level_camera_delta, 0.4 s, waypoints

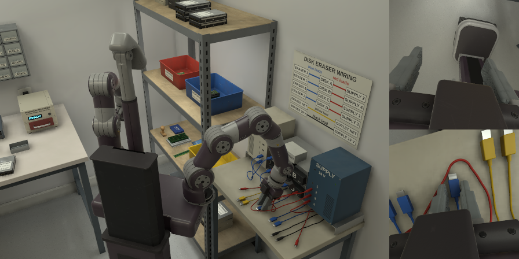R 262 1118 1206, -35 94 -4, -38 -10 92, 22. L -358 897 1505, 0 100 0, 95 0 -31, 94. Base. Camera 1138, -2 51 86, 100 4 0

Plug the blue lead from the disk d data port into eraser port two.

R500503501499498500478 L500500500500500500500 B500500500
